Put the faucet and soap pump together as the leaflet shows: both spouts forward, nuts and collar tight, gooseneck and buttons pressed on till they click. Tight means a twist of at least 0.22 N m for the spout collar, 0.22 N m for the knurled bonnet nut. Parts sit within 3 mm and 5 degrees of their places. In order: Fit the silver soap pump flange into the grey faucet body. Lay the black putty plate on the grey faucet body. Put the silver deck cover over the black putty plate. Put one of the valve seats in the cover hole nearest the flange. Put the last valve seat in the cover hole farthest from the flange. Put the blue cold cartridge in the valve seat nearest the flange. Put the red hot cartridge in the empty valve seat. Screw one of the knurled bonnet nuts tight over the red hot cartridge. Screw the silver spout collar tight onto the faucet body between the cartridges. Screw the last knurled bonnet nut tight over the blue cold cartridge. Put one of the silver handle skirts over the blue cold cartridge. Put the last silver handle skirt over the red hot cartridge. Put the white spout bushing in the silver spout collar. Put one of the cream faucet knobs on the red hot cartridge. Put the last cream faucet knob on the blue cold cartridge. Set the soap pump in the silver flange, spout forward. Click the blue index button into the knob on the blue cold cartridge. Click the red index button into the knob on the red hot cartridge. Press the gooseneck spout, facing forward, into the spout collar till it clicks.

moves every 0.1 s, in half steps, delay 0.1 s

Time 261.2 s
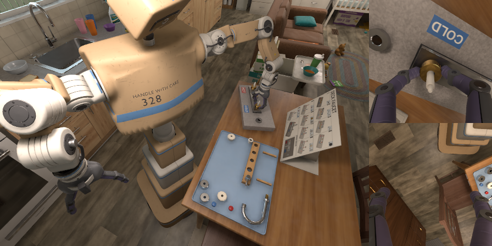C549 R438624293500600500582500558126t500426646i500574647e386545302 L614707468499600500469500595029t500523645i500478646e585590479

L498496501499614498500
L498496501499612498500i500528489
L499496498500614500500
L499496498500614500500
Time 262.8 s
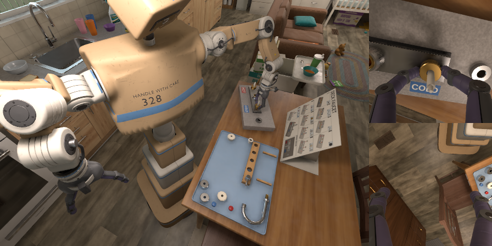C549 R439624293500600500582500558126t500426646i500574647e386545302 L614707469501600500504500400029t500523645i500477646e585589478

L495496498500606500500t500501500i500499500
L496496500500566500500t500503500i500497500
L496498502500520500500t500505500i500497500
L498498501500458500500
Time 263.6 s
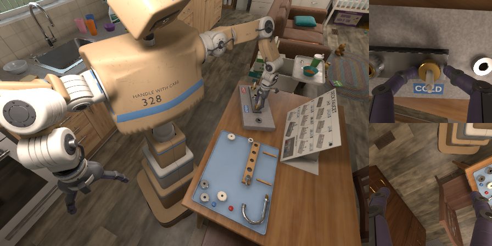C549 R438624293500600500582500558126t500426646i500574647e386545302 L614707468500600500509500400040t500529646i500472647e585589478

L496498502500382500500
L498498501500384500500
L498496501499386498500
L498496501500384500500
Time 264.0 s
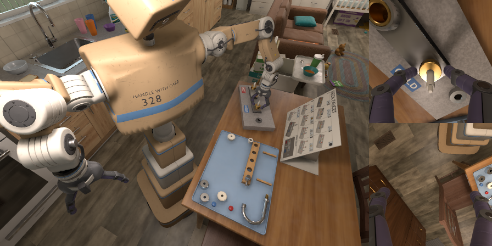C549 R438624293500600500582500558126t500426646i500574647e386545302 L614707468500600500582500443042t500529646i500471647e585589478

L497496499500382500500
L497496499500382500500
L498496501500384500500
L498498501500386500500
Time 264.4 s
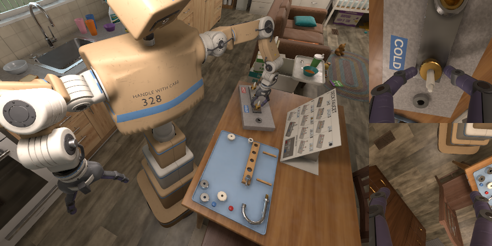C549 R438624293500600500582500558126t500426646i500574647e386545302 L614707468500600500596500527042t500529646i500471647e585589478

L496498500500382500500e498504501
L496496502500386500500
L498496501500384500500
L497496499500386500500
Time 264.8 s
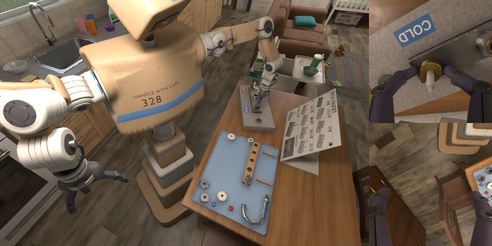C549 R438624293500600500582500558126t500426646i500574647e386545303 L614707469500600500540500592042t500529646i500471647e585589478

L497496499500384500500
L498496501500384500500
L496498502500382500500t500495500i500506500
L496498502500386500500t500498500i500504499
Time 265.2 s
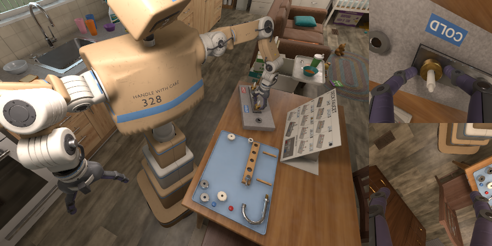C549 R438624293500600500582500558126t500426646i500574647e386545303 L614707468500600500455500589042t500529646i500471647e585589478

L498496501500392500500t500489497i500517495
L498496501500434500500t500496500i500505500
Lt500499500i500501500
Lt500489497i500517495
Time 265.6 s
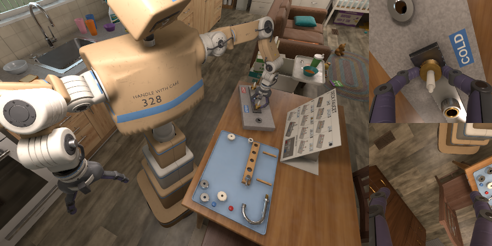C549 R438624293500600500582500558126t500426646i500574647e386545303 L614707468500600500411500546032t500525646i500476646e585590478

Lt500478491i500532485
L498498501500506500500t500473488i500539480
L498496501500538500500
L498496501500574500500t500473488i500539480
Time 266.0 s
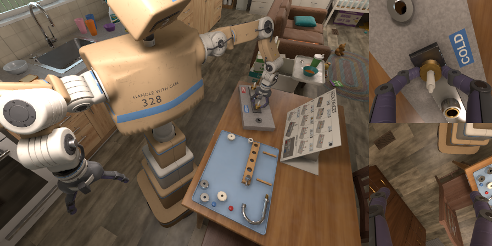C549 R438624293500600500582500558126t500426646i500574647e386545303 L614707468499600500414500551029t500523645i500478645e585590478

L496496500500590500500
L496496500500594500500
L498496501500594500500
L498496501500592500500
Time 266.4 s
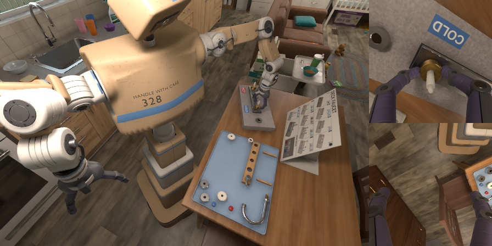C549 R439624293500600500582500558126t500426646i500574647e386545303 L614707468499600500465500594029t500524645i500478645e585590478

L498496501500592500500
L497496499500594500500
L497496499500594500500
L498496501500594500500
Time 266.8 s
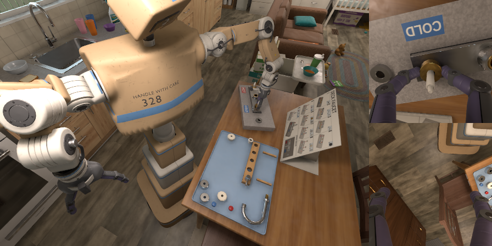C549 R438624293500600500582500558126t500426646i500574647e386545303 L614707469499600501535500594029t500524645i500478645e585590478

L497496499499592498500
L497496499499590498500
L497496499500570500500
L497496499500550500500
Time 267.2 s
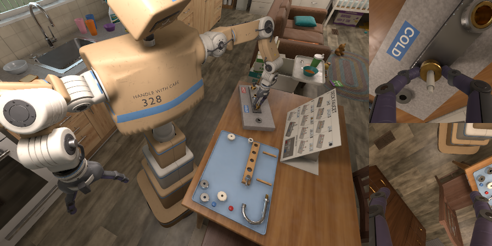C549 R438624293500600500582500558126t500426646i500574647e386545303 L614707469500600501585500552029t500524645i500478645e585589478

L497496499500542500500t500475490i500535483
L497496499500540500500t500473488i500538480
L497496499500540500500
L497496499500538500500
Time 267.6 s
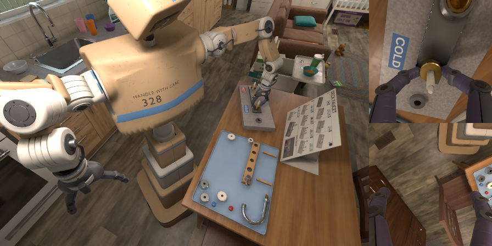C549 R438624293500600500582500558126t500426646i500574647e386545303 L614707469500600501598500522029t500524645i500478645e586589478

L497496499500538500500
L497496499499540498500
L497496499499540498500
L497496499500540500500
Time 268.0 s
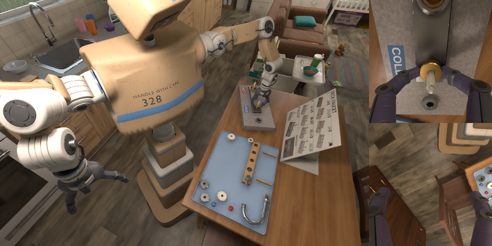C549 R438624293500600500582500558126t500426646i500574647e386545303 L614707469501600501600499493029t500523645i500478645e586589478

L497496499500538500500
L497496499500538500500
L497496499500540500500
L497496499500540500500
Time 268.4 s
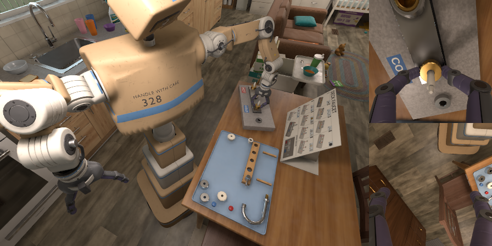C549 R438624293500600500582500558126t500426646i500574647e386545303 L614707469500600501593500464028t500523645i500478645e586589478

L497496499500538500500
L498496501500538500500
L498496501500530500500
L498496501500518500500
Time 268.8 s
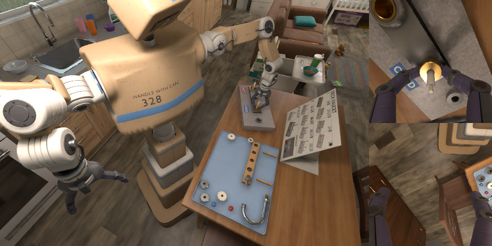C549 R438624293500600500582500558126t500426646i500574647e386545303 L614707469500600501580500439028t500523645i500478645e586589478

L498496501500494500500
hold
hold
hold
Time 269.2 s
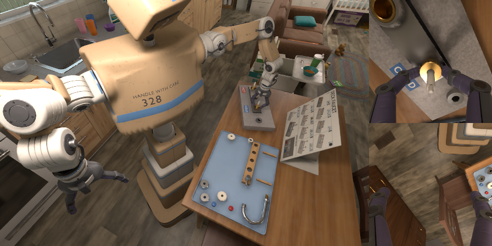C549 R438624293500600500582500558126t500426646i500574647e386545303 L614707469500600501580500440029t500523645i500478646e586589478

hold
Lt500482493i500527489
Lt500496499i500507498
Lt500502500i500499500
Lt500504500i500497500
Lt500504500i500497500
hold
Lt500501500
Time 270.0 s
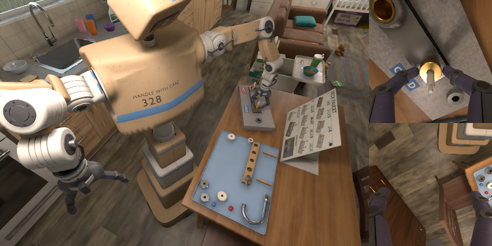C549 R438624293500600500582500558126t500426646i500574647e386545303 L614707469500600501580500440037t500528645i500474646e586589478

Li500497500
L496488500t500501501
L496458500t500502501
L498428501i500498501
L498418501
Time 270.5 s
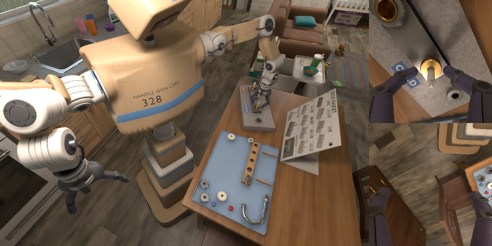C549 R439624293500600500582500558126t500426646i500574647e386545303 L614704469500600501580500440041t500529646i500471646e585586478

L496428500
L496458500
L498486501
hold
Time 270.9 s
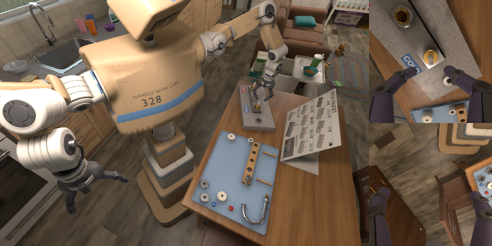C549 R438624293500600500582500558126t500426646i500574647e386545303 L614690468501600501580500440043t500530646i500470647e583574480

hold
B500500498
B498498487
B495496470
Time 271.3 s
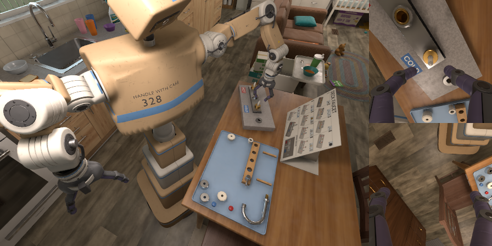C549 R438624293500600500582500558126t500426646i500574647e385545303 L614690468500600501580500440043t500530646i500470647e583574479

B492494453
B490493444
B489493440
B491493445
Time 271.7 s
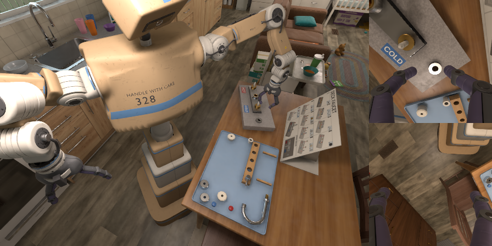C549 R420624298500600500588500547126t500426646i500574647e369546315 L618690449500600500571500430043t500530646i500470647e588574465

B493494454
B495496471
B498499489
hold
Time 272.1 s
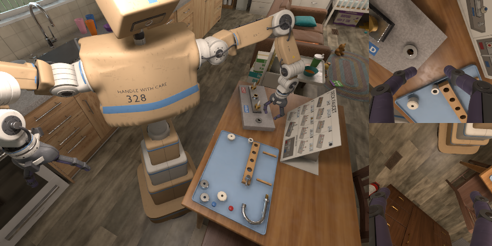C549 R403624306500600500594500535126t500426646i500574647e355545330 L619690430500600501562501421043t500530646i500470647e592574449

hold
hold
hold
L477506480500496500500t500503500i500498500
